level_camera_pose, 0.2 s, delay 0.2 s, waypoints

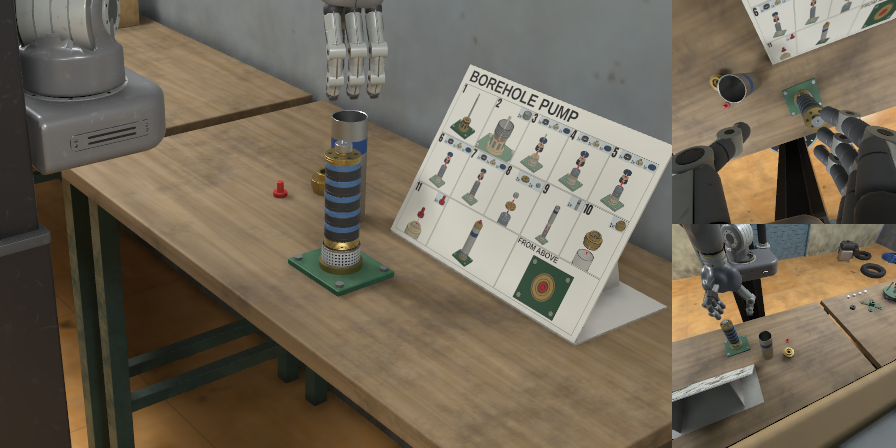R 23 508 1564, -1 100 0, 22 0 -98, 91, tips 0 -58 176, 30 56 178, 0 56 178, -30 56 178. Base. Camera 806, 1 44 90, 100 -2 0
R506627641499600500522500402091t500500500i500500500m500500500r500500500 B500500500

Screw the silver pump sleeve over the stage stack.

R508632659499600500549500413091m500501500
